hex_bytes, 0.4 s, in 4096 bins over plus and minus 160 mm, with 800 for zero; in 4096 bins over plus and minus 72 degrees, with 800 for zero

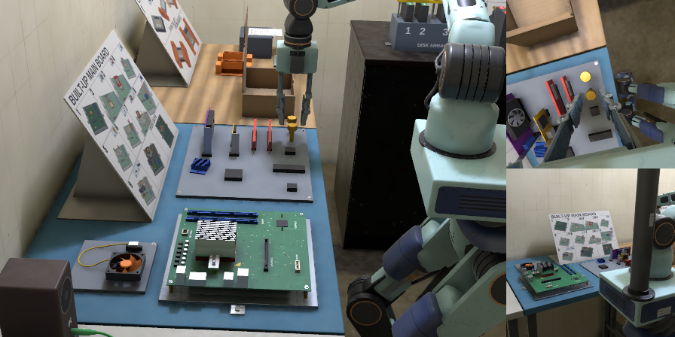R 118 656 1480, 0 100 0, 100 0 -3, 40. Base. Camera 727, 2 48 88, 100 -3 0

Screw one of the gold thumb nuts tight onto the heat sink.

80280589A800800800B54800800800
